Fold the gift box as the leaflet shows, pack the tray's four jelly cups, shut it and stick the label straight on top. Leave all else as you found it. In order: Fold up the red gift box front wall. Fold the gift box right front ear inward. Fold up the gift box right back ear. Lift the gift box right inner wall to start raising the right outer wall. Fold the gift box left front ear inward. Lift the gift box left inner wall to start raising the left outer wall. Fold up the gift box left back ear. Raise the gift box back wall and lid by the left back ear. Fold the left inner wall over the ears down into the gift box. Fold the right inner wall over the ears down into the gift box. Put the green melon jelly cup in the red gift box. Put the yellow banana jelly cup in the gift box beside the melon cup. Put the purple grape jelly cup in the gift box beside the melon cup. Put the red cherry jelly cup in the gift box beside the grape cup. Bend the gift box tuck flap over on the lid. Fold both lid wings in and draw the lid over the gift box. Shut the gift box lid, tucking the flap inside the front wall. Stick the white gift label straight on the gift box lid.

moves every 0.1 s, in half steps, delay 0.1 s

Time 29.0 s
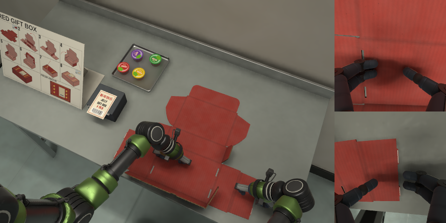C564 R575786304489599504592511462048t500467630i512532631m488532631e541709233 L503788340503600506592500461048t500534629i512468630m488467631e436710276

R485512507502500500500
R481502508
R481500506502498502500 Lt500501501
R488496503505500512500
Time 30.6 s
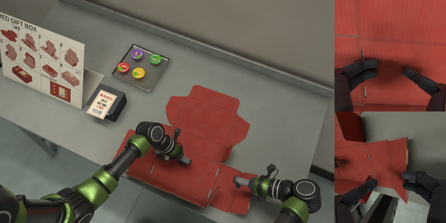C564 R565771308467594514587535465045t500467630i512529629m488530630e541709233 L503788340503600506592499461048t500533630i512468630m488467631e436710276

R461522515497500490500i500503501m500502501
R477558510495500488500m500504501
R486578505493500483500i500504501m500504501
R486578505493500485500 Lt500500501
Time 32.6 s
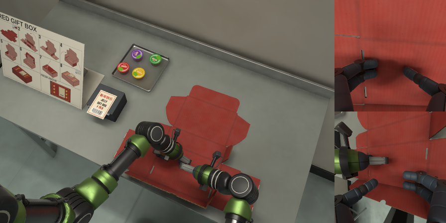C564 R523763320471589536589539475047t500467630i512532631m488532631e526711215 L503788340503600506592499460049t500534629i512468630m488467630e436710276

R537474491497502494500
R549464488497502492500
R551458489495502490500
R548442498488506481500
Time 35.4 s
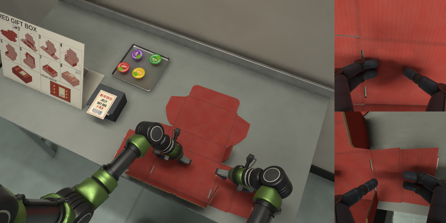C564 R560779315489599512592515464048t500467630i512532631m488532631e536710231 L503788340504600506592499460048t500533630i512468630m488467631e436710276

R574534438488500499500
R546528458 Lt500498500
R520514478494500497500
Lm500503503
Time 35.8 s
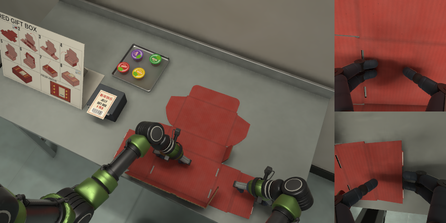C564 R574784305488599506592513463048t500467630i512532631m488532631e540710233 L503788340504600506592499460048t500533630i512468630m488467631e436710276

R498500500
hold
Lm500503502
hold
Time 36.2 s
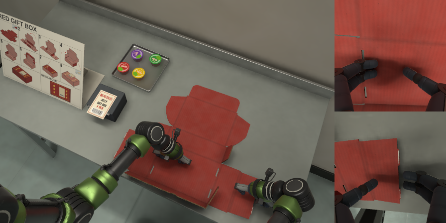C564 R574784304489599505592512463048t500467630i512532631m488532631e540710233 L503788340503600506592499460048t500533630i512468630m488467631e436710276

hold
R498498502
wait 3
R500516500500502502500
R500528500
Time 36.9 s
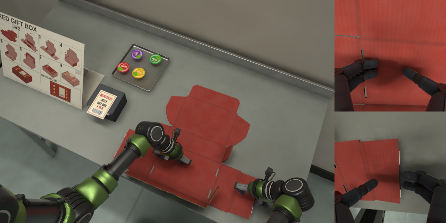C564 R574784304489599505592512463048t500467630i512532631m488532631e540710233 L503788340503600506592499460048t500533629i512468630m488468630e436710276

R494526501
R488512505
R481504506
R479500506502500502500
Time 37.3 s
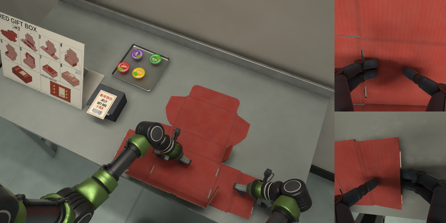C564 R573788305489599505592512462048t500467630i512532630m488532631e541709234 L503788340503600506592499460048t500533629i512468630m488468630e436710276

R486496505505500512500
R494492501510500525500
R502486500513500533500
R504482500515500535500
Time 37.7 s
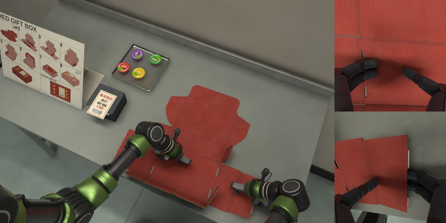C564 R571787306482598507591519463048t500467630i512532631m488532631e542709234 L503788340503600506592499460048t500533629i512468630m488468630e436710276

R502478500511500529500
R500474500508500521500
R496466502505500510500
R490456503
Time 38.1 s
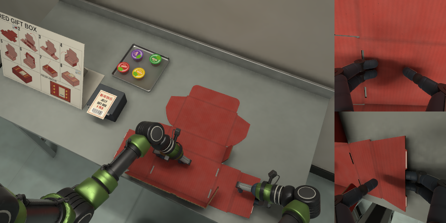C564 R571784306464592514585539465048t500467630i512532631m488532631e547708237 L503788340503600506592499460048t500533629i512468630m488468630e436710276

R479446506498500498500
R469440511497500494500
R456444516497500490500
R446458521497500490500 Lt500499501
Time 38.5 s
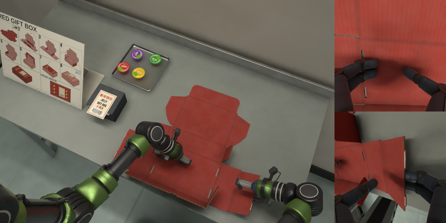C564 R568775307464592515585539465048t500467630i512532631m488532631e543709234 L503788340503600506592499460048t500533629i512468630m488468630e436710276

R450490520497500490500i500499500
R461524515495500490500
R475558510495500488500
R483578507493500485500
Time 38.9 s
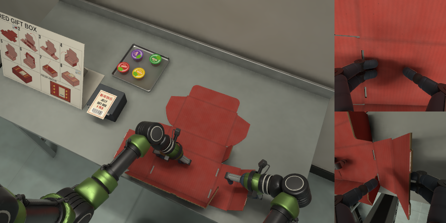C564 R560771310471595512588532464049t500467630i512533631m488533631e538710231 L503788340503600506592499460048t500533629i512468630m488468630e436710276

R486578505493500485500i500498500
R481558506497500488500
R473508506507500495500m500496499
R468456503516500501500i500495499
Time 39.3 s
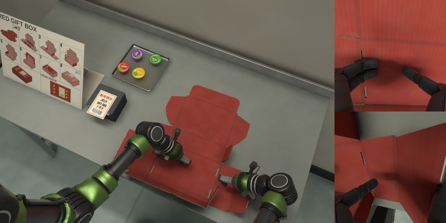C564 R558784311479597509590523463051t500467630i512536631m488536631e537710232 L503788340503600506592499460047t500532629i512468630m488468630e436710276

R451422506522498506500i500493499m500493499
R437408510523498508500i500492498m500492499
R430422514521498508500i500492499m500493499 Lt500501502
R432442514517498508500i500494499
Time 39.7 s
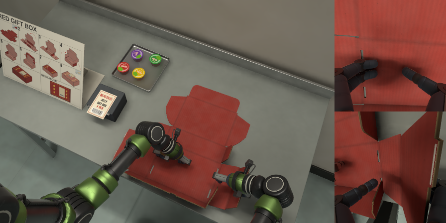C564 R551773313478596519590528466049t500467630i512533631m488533631e532711225 L503788340503600506592499460046t500532629i512468630m488468630e436710276

R436456516513498507500i500496499 Lt500501502m500502503
R436462516514498505500i500498499
R424468521516498505500 Lm500501503
R409478524519498508500i500502500m500499500 Lt500501501
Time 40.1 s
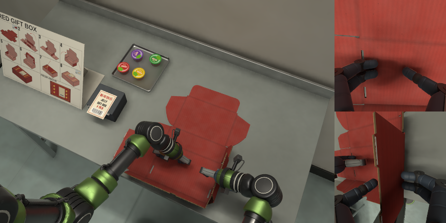C564 R539764316474592528589534470045t500467630i512528630m488530630e528711220 L503788340504600506592499460047t500532630i512468630m488469630e436710276

R415496525i500503501m500500499 Lt500502501
R436512520i500503501m500500499
R463516515504500502500i500502501m500499500
R487508507502500500500m500500501 L497518494m500500502
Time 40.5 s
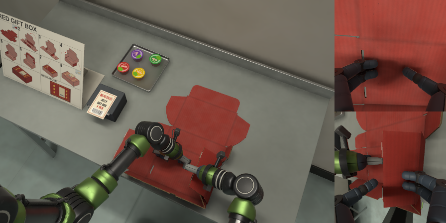C564 R525762320471589535588539474046t500467630i512530630m488531629e526711216 L503788340504600506592499460047t500533629i512468630m488469630e436710276

R514490497500500498500i500501500 Lm500499503
R535474491499502494500m500501502
R549466488497504492500 Lm500499503
R551460489495504488500m500502502
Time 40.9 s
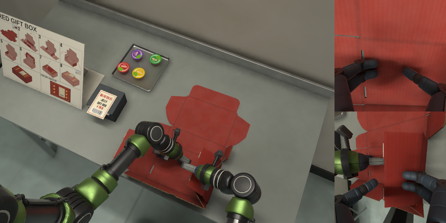C564 R525761320472589535589538474046t500467630i512532631m488530630e526711215 L503788340504600506592499460047t500533629i512468630m488469630e436710276

R550444498488506481500 Lt500502502m500498503
R543432508482506474500m500501500
R529446509484506478500
hold
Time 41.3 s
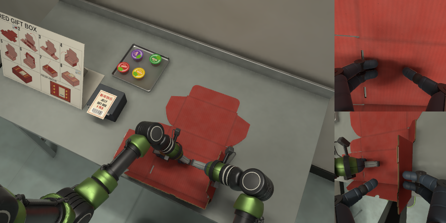C564 R535752319483594530591526469048t500467630i512532631m488532632e527711218 L503788340504600506592499460047t500532629i512468630m488469630e436710276

R502492500 Lt500503502m500498503
R500498500m500499499
hold
Lm500497503
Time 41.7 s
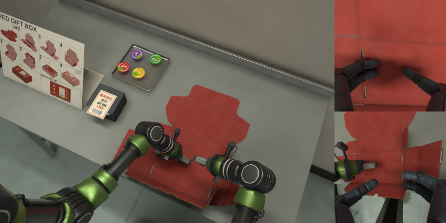C564 R537748320489596527592520467048t500467630i512532631m488532631e528711220 L503788340504600506592499460047t500532629i512468630m488469630e436710276

hold
R489516513496500498500 L495494493t500504502
R475542534489502491500 L495456493
R468568545483502486500 L481424490497498492500
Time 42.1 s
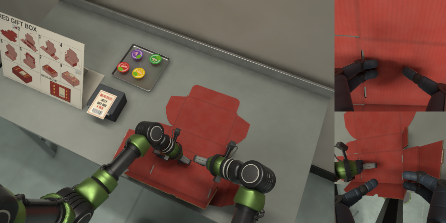C564 R536749320489596526592520467047t500467630i512532631m488532630e528712220 L503787340503600506592499460048t500533630i512468630m488469631e436710276

R470582542481502484500 L457406486492496479500t500499499m500500499
R480594526481502484500 L432414476487494471500t500497499m500502498
R489598515481502484500 L420420471483492466500
R495594506485502489500 L415436464481492464500t500499499
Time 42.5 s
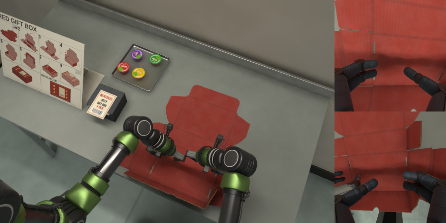C564 R532763328498599515593508464047t500467630i512532631m488532630e530711229 L497773338513599502592489462050t500535630i512468630m488467632e430711269

R500584502491502493500 L411456460481492464500
R500578500 L408476454481492464500
R502574500498500500500 L406486447481492464500
R500566498 L408502446483490466500
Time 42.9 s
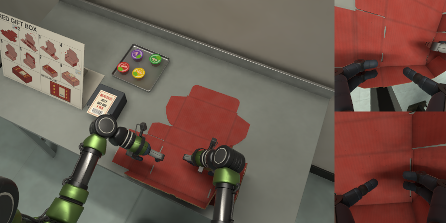C564 R531780329503600507593500463047t500467630i512532631m488532630e531710234 L482764331535593492588464470048t500534630i512468630m488468631e425711257

R500552496 L415522444487488469500
R500532498 L427546445490482473500
R502520496 L437566446492476475500
R502520496m500500502 L457560460495478484500
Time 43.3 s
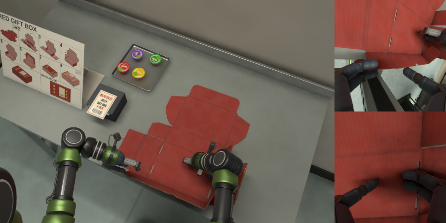C564 R531788329502600507593500463047t500468628i512532631m488532629e531710237 L467767321554583488581444480048t500534629i512468630m488468631e428710248

L480536478497488492500
Rt500498502
Rt500498503m500500503 L500504500
hold
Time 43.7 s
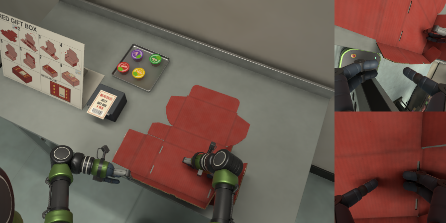C564 R531788329502600507593501463047t500468628i512532630m488532629e531710237 L461774316562578492577438489048t500534629i512468630m488468631e431709245

hold
Rt500498504m500500504
Rt500497504 L502500502
Rm500501504 L502502504
L501502506
hold
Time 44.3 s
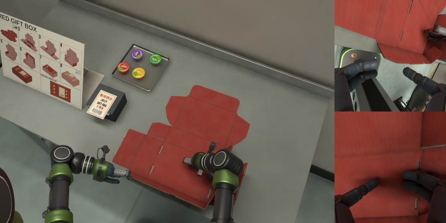C564 R531788329502600507593501463047t500468629i512532631m488532630e531710237 L461775316561578491578438489048t500534629i512468630m488468631e431710245

hold
Rt500496503
hold
Rt500496504 L506502501
Rm500502504 L527512490499498492500
L550524482497496484500
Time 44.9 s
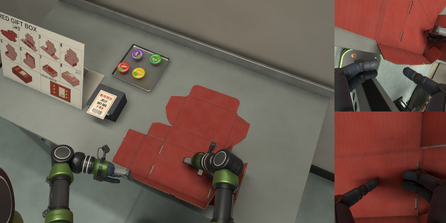C564 R531788329502600507593501463047t500468629i512532631m488532630e531710237 L462775316562578492578438489048t500534629i512468630m488468631e431710246

R502524496t500495503 L545518496
Rt500495503 L526500520499500492500
L514482547500506498500
Rm500503503 L517474560502514502500
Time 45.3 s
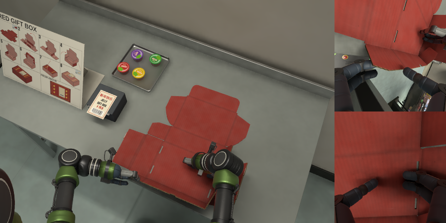C564 R531788329502600507593501463047t500467630i512532631m488531630e531710237 L468777317567573491573432491048t500534629i512468630m488468631e429710246

L530476563503522512500
Rt500495503m500504503 L549482561504526520500i500499501
L570490548506524527500
L585496534507522529500
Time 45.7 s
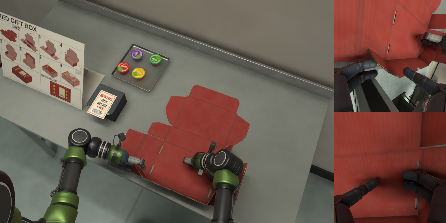C564 R531788329502600507593501463047t500468630i512532631m488531630e531710237 L474773327559579484576439479049t500534629i512468631m488468631e427711257

L591500514509518529500
Rm500504504 L589502496510514527500i500501500
Rt500494503 L578502481508508521500
L565500472507504513500
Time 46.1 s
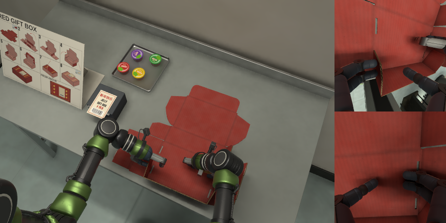C564 R531788329502600507593501463047t500468629i512532631m488531630e531710237 L490773329542589483583455468049t500534629i512467631m488468631e427711264

Rm500505504 L551500464503502506500
L542500460502500502500m500501499
L532502461
Rt500494503m500506504 L521504464
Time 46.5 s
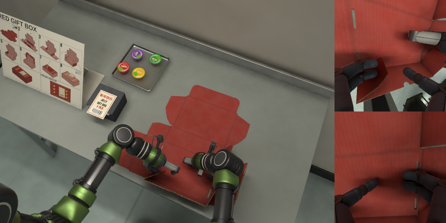C564 R531788329502600507593501463047t500467629i512532631m488531630e531710237 L499773322537592485585460466049t500534629i512468631m488467631e426711262

L512504477m500501500
hold
L502502498m500501500
Rm500507504 L500502504
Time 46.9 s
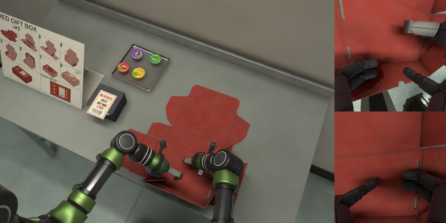C564 R531788329502600507593501463047t500467629i512532631m488531630e531710237 L501773318538591485585460466049t500534629i512468631m488468630e424711259

L483506533m500501500
L462510565m500501500
L437518573502500504500
Rm500508504 L422522561503500508500
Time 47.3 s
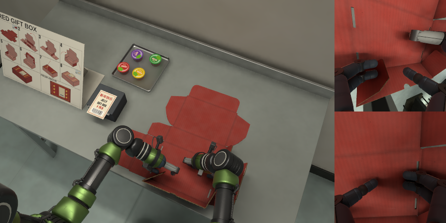C564 R531788329502600507593501463047t500467629i512532631m488531630e531710237 L497774325538591485585459466048t500534629i512468631m488469630e426711262

Rt500493503 L431520570505500512500m500499500
L449510594507500517500
L451506604506500519500
Rt500493504m500508504 L433506594508500521500
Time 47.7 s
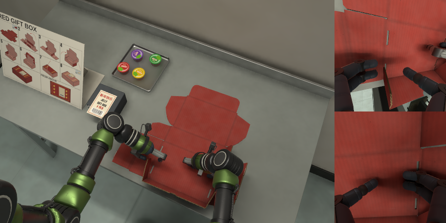C564 R531788329502600507593501463047t500467629i512532631m488531630e531710237 L485777339531594488587467464048t500534629i512468631m488468630e429711270

Rm500509504 L409508570508500521500
L393510549508500521500
L387526526508500521500
Rt500492504m500509505 L392540512508500521500
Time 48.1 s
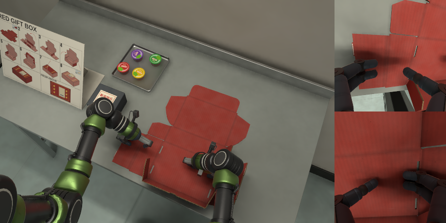C564 R531788329502600507593501463047t500468629i512532631m488532630e531710237 L468779351520598493591479463048t500534629i512468631m488468630e429710279

L425536503
hold
L492506501500500504500
Rt500491504
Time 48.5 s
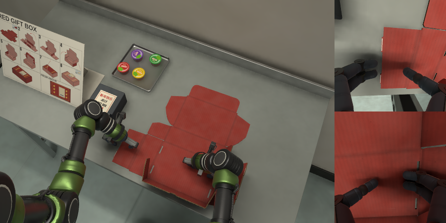C564 R531788329502600507593501463047t500468629i512532631m488532630e531710237 L455784352512599496592487463048t500534629i512468631m488468630e428710278

hold
hold
Rm500510505
Rt500491504 L502508500
R500522496 L504522500
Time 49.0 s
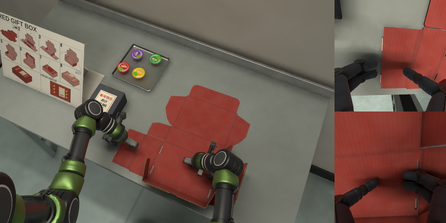C564 R531788329502600507593501463047t500468629i512532631m488532630e531710237 L455784352512599495592488463048t500534629i512468631m488468630e428710278

L508528501
Rt500490504 L512520499
L516508495
L519504492
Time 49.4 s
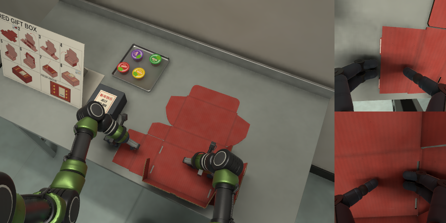C564 R531788329502600507593501463047t500468629i512532631m488532630e531710237 L456788352511599495592488463048t500534629i512468631m488468630e428710279

Rm500511505 L517502493499500494500
L510496497493500483500
L504492498489500471500m500502500
Rt500489504 L502488500485500465500i500503500
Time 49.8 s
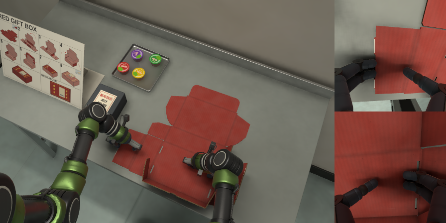C564 R531788329502600507593501463047t500468629i512532631m488532630e531710237 L458787351515599495592484463051t500534629i512465631m488465631e428710279

L502484500485500467500i500504499m500504500
L502480500488500473500m500505500
L504472498494500481500i500505499
L510462495i500506499m500507499
